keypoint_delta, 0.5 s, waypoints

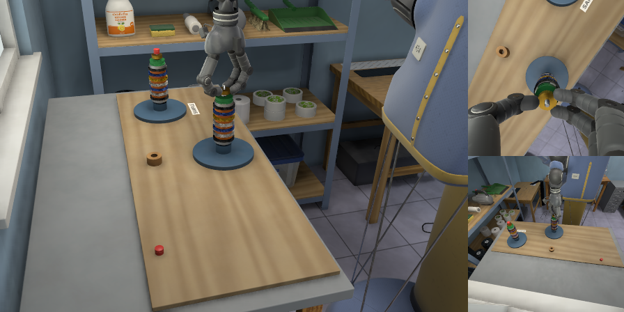R -14 472 1112, 0 100 -1, 72 1 69, 20, tips 0 -22 158, 15 21 159, -15 19 160. Base. Camera 668, 1 51 86, 100 -2 0

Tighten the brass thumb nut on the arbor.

R498500502505501532497501466t500511494i500489495m500489495 B500500500
